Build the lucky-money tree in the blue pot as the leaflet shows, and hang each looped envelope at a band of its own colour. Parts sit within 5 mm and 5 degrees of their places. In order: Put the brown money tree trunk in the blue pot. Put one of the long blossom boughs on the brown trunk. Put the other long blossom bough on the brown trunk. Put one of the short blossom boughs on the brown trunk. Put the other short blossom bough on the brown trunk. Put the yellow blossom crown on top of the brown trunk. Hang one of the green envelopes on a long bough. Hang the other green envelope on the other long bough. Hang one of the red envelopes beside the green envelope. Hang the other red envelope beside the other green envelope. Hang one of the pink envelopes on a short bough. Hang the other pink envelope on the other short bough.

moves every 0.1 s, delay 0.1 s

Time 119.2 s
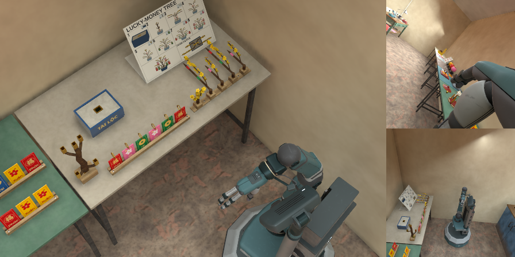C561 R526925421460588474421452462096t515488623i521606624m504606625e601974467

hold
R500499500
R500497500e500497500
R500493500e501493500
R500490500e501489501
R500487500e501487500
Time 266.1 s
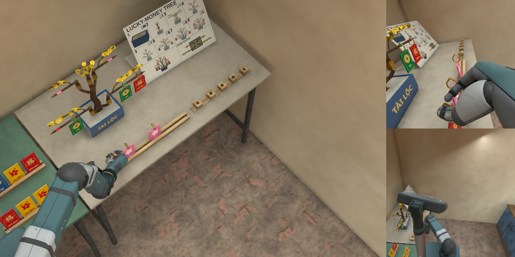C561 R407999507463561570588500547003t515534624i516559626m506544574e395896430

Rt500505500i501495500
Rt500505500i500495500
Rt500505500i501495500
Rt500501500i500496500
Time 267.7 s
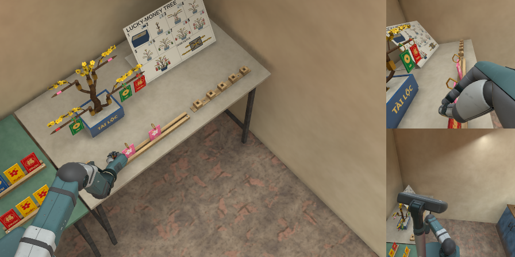C561 R407999507463561570588500547000t515537625i517550625m506544566e395896430

R500494500
R500490500
R496485500i501495497m500501499
R490480501500499501500
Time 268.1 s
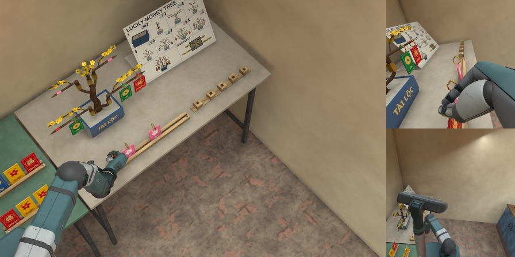C561 R406999507463561570588500547000t515537625i517550625m506544563e395892431

R478478503499498504500
R464479505499497506500
R453481507500496507500
R448483509500495508500
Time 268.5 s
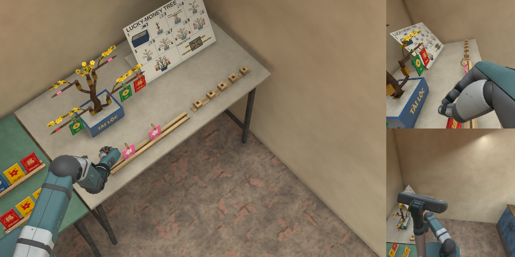C561 R395998508456559568586506550000t516537625i517550625m506545563e387883432

R445487509500495508500
R443492507501495508500
R442496504501495509500
R441499499500496510500
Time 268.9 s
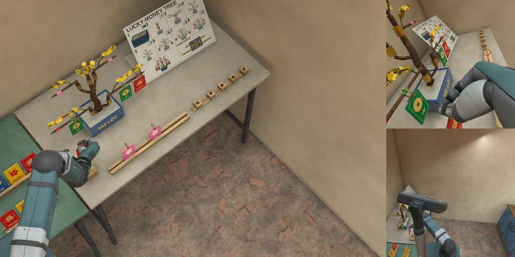C561 R371993512445552565581515557000t516537625i517550625m506545563e375880434

R444499498500496511500
R447497501501497511500
R456494507501498509500
R469493514502498507500
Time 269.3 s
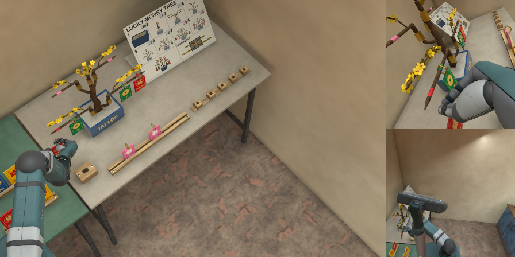C561 R348992514434542562575527561000t516537625i517550625m506545563e363881433

R482494513
R492497506
R498499501500500501500
hold
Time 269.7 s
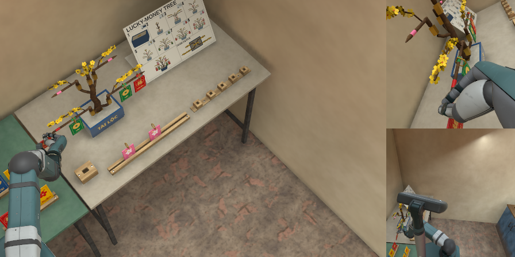C561 R341989518431538562572529562000t516537625i517550625m506545563e361882433

hold
R507498504503498495500
R514497508506497490500
R519498513505500493500
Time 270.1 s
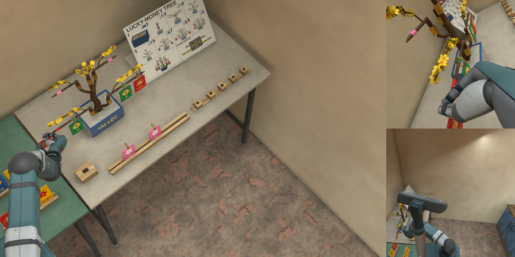C561 R343989519432539562573524564000t516537625i517550625m506545563e362883433

R520500516502502498500
R517503515500503500500
R513503512500502500500t502513496i501496498
R508502507
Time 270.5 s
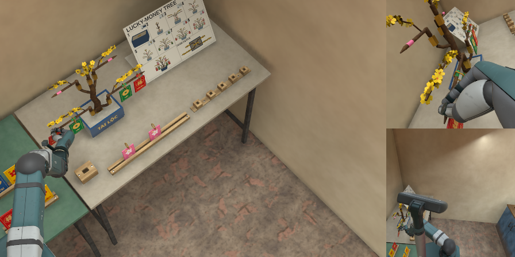C561 R351990525435540565575519563000t516537625i517550625m506545563e366887434

hold
R501500500500500500500
hold
R501499499t501510497i500497498
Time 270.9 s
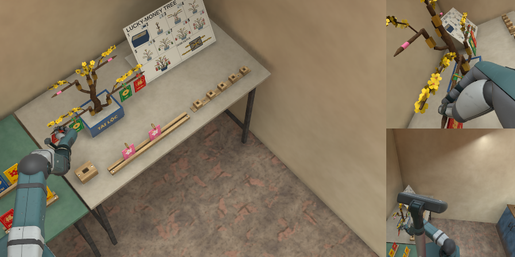C561 R352990526436540565576519562000t516537625i517550625m506545563e367887434

Rt500503499i500499500
Rt500499500i500501500
R501500499t500497500i500503501
R502499499t500495500i499505501
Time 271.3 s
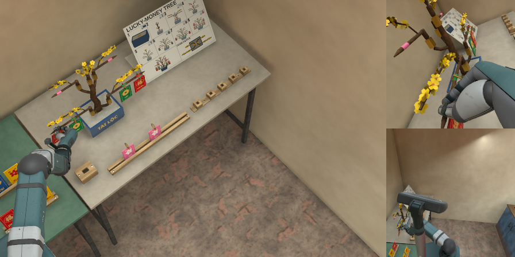C561 R352990526436540565576519562000t515535625i517551625m506545563e367887434

R504495496500501500500t500484499i498522500m500499505
R508492493t500483499i498524500m500498507
R512488489500502500500t500491500i499518500m500499509
R514486488500502500500t500499500i500505499
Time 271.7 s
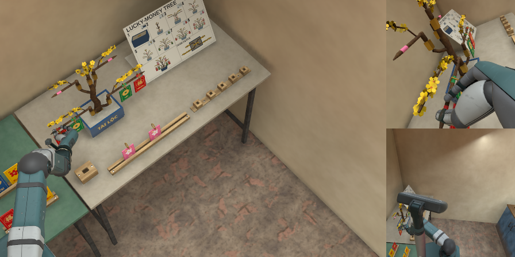C561 R355988524437540566577519561021t515521624i515570626m506543568e368882434

R509490492t500504500i500498499m500501504
Rt500503500m500500502
Rm500500502
Ri500499500
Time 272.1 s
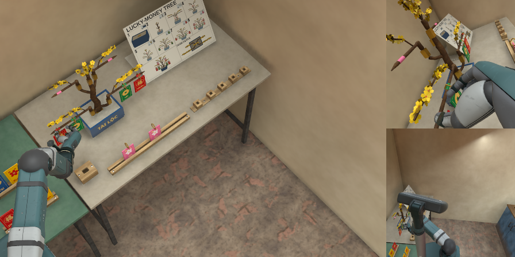C561 R358984521438541567578519560019t515523624i515571625m506543573e369879433

hold
R500500499
hold
hold
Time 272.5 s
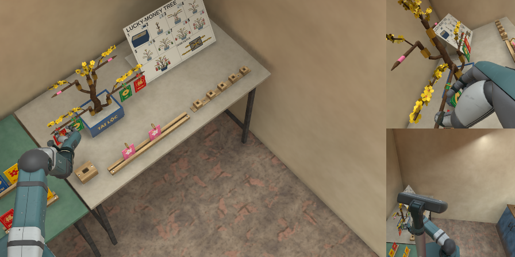C561 R358984521438541567578519560019t515523624i515571625m506543574e369879433

hold
hold
hold
hold
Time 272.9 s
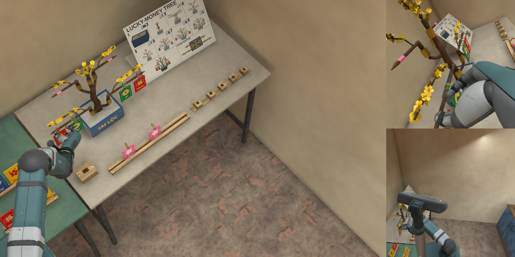C561 R358984521438541567578519560019t515523624i515571625m506543574e369879433

hold
hold
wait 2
R520505497499502498500t500499500i500501500
R541511493497505495500
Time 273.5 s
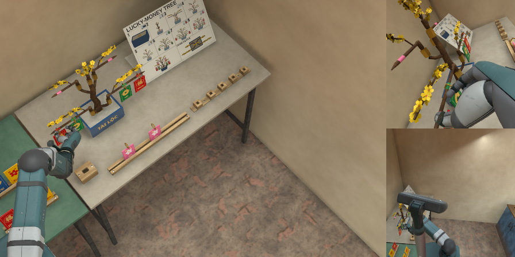C561 R361985520439542568579518559019t515523624i515571625m506543574e371879434

R553514491497506494500
R558514491498506493500t500499500
R559514493497506492500
R560514494496506492500
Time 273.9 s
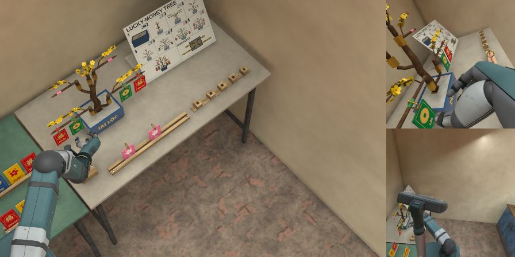C561 R384992516450550570585513551020t515522624i515571625m506543574e383882433

R560515493497506492500
R560516492498506492500
R558515491498506493500
R553514491499506494500
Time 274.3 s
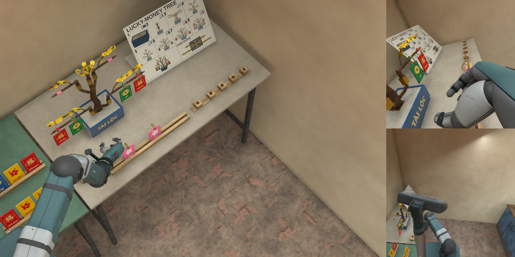C561 R410999512462558572590505543020t515522624i515572625m506543574e395887431

R544513494499505495500
R533511497499503496500
R519507498
R508502498500501499500
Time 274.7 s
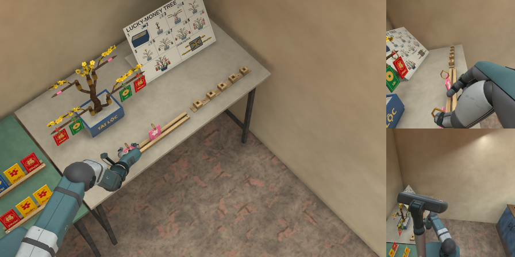C561 R424999510469561573592500539020t515522624i515572625m506543574e402892428

hold
hold
R497506507500499500500t500506500i500495500
R494512514500498500500
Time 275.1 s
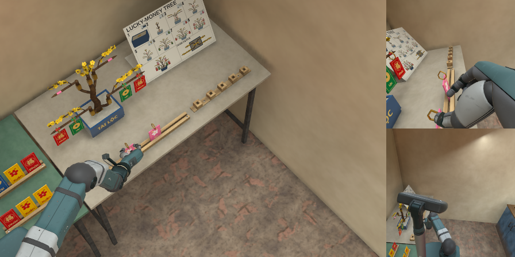C561 R424999511469561573592500539019t515523624i515571626m506543574e402894428

R494512514500498500500i500495500
R495509511t500505500i500495500
R496508509500499500500t500504500i500495500
R497506508t500504500i500495500
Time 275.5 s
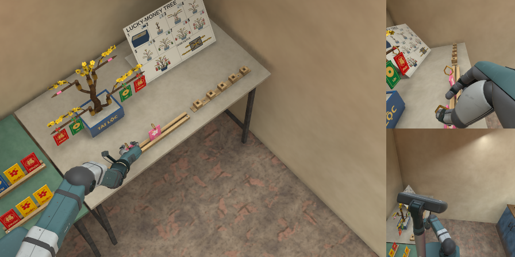C561 R421999517468561572591500541009t515530625i516564626m506543574e400901428

R498504504500499500500t500504500i500494500
Rt500505500i500494500
Rt500505500i501494500
Rt500505500i501494500
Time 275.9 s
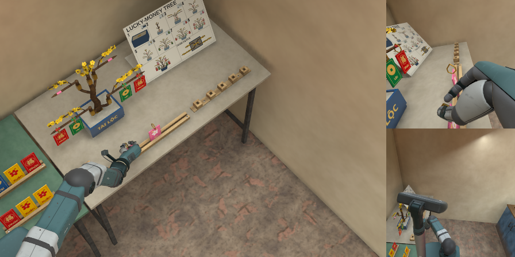C561 R421999518467561572591500542001t515535625i516558626m506543574e399902428

R500500500t500505500i501494500
Rt500505500i501494500
Rt500502499
Rt500504498i501494498m500500499
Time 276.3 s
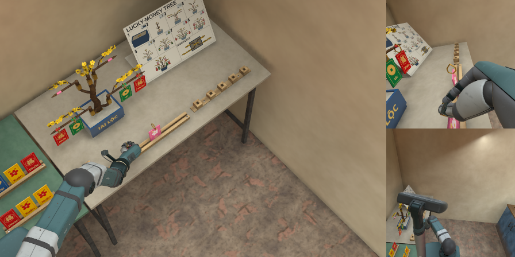C561 R421999518467561572591500542000t515538625i517554626m506543574e399902428

Rt501508497i501491497m500500497
Rt501512496i501489496
Rm500500497
R500498500m500500497
R500496500m500500497
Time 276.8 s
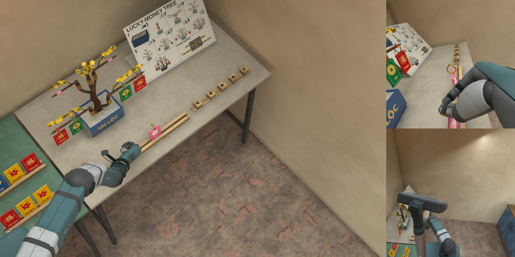C561 R421999518467561572591500542000t515539624i516552626m506543571e399902428

R500492500m500500497
R499487500
R492482499500500502500m500500497
R482478497499500505500
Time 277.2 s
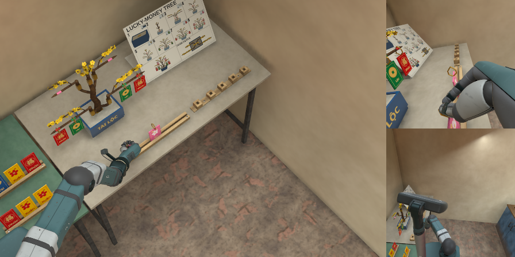C561 R420999518467561572591500542000t515539624i516552626m506543568e399896429

R468475496498499508500
R457473497497498509500t502511496m500500497
R450473498497497510500
R448472499496497510500
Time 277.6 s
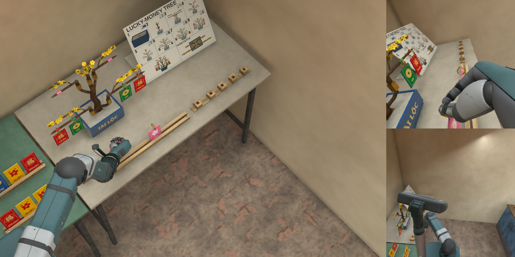C561 R403993517457558569589514543000t515539624i516552626m506544564e392881431

R447471500496497509500t502510497m500501499
R447470501495496508500
R448469501494496507500
R449467500494496506500
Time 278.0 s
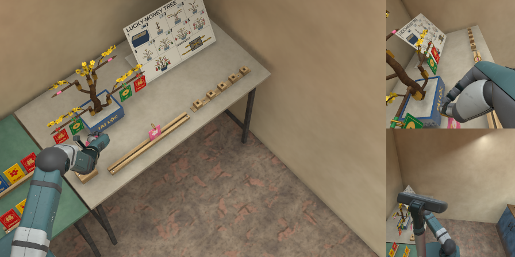C561 R383982517448557564585526546000t515538624i516552626m506544563e381866431

R450466497493496506500
R451465494493497507500
R451466492493498508500
R450468493494499508500
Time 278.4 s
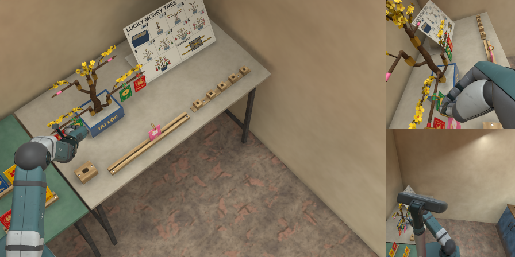C561 R363967516440556556580539546000t515538624i516552626m506544563e370851426

R450472503497499508500
R454478515502499508500
R469490533510498504500
R487502547516497500500
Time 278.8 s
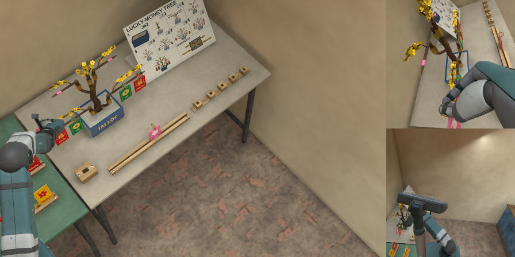C561 R343956520433550555574547547000t515538624i516552626m506544563e362849425

R501508546516498498500
R509510538514498496500
R511509529512499496500
R510507522510499496500
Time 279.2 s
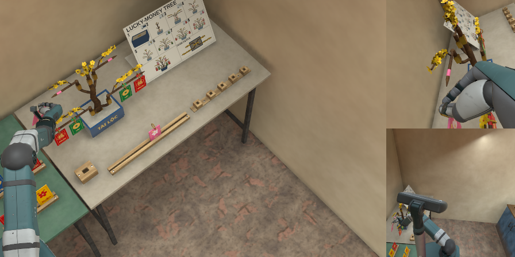C561 R344959538433541562574533559000t515538624i516552626m506544563e363866431

R507504513
hold
R503500500
hold
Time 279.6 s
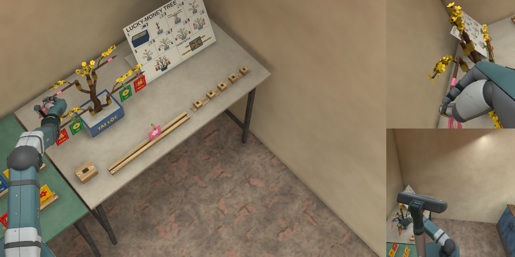C561 R346961543434538564575527561000t515538624i516552626m506544563e364870432

hold
R501500500
hold
R501499500
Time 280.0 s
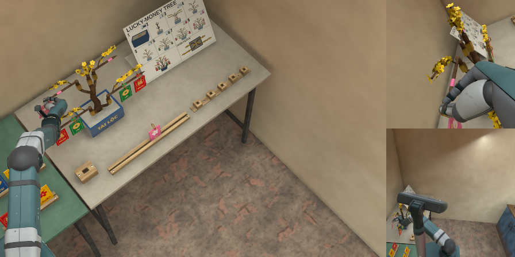C561 R346961543434538564575527561000t515538624i516552626m506544563e364870432

hold
hold
hold
R506501505505502502500
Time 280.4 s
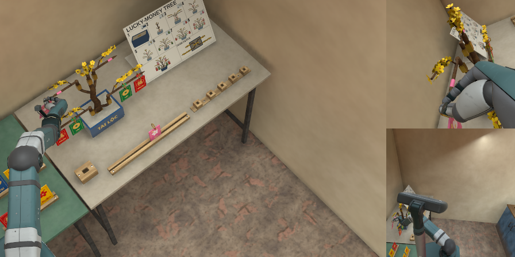C561 R346961543434538565575527561000t515538624i516552626m506544563e364870432

R512502510509503504500
R518503516507504503500
R521502519503504501500
R519502518501503500500t503511496m500501500
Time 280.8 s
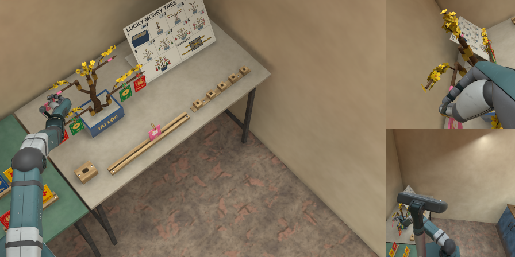C561 R352961548436530570577524560000t515538624i516552626m506544563e367878433

R515502514501502500500
R508502507
hold
hold
